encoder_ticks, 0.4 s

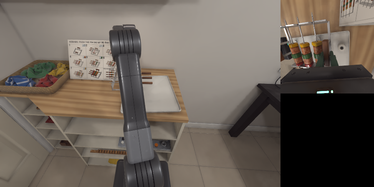R joints -14 47 41 2 101 103, 667 92 266, -16 0 -99, 99 2 -16, 17. Torso joints 380. Base. Head 2 40. Camera -82 3 671, 76 2 -65, 3 -100 0
1890,2585,2513,2072,3193,3222,17,380,0,0,2048,2069,2505

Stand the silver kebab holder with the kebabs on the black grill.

1892,2592,2499,2076,3214,3221,0,380,-2,-18,2018,2067,2505
